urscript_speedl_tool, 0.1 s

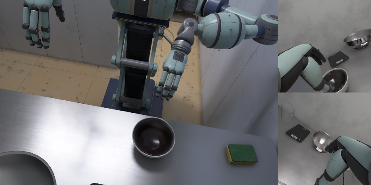R -196 348 472, 0 100 0, -16 0 -99, 96, tips 15 -12 123, 21 106 124, 4 106 125, -13 107 122. L 118 524 436, -25 87 -41, 17 46 87, 64, tips 15 -8 125, 21 -87 125, 4 -86 126, -13 -87 122. Camera 714, 7 78 62, 100 -9 0

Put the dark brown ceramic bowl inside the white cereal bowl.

speedl(in_tool([0.000, 0.000, 0.000, 0.00, 0.00, 0.00]), a=5) # right
rq_move(0) # right
set_thumb([0.000, 0.000, 0.000]) # right
set_index([0.000, 0.000, 0.000]) # right
set_middle([0.000, 0.000, 0.000]) # right
set_ring([0.000, 0.000, 0.000]) # right
speedl(in_tool([0.000, 0.000, 0.000, 0.00, 0.00, 0.00]), a=5) # left
rq_move(33) # left
set_thumb([0.005, 0.042, 0.001]) # left
set_index([0.000, -0.035, 0.000]) # left
set_middle([0.005, -0.035, 0.000]) # left
set_ring([0.000, -0.035, 0.000]) # left
